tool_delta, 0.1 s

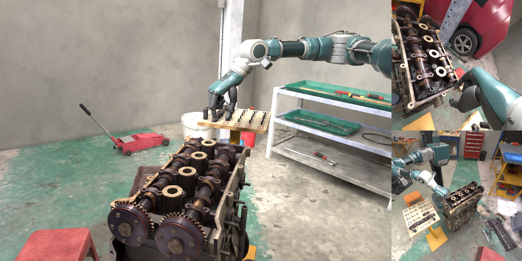R 84 277 814, -1 100 -3, -93 -2 -35, 14, tips 15 26 124, 15 67 126, 7 43 74, -10 40 66, -22 39 59. Base. Camera 1102, 0 37 93, 100 -1 0

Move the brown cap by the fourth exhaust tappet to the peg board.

R550535502501499471499t500500500i499500500m500501500r500500500l501500500 B500500500
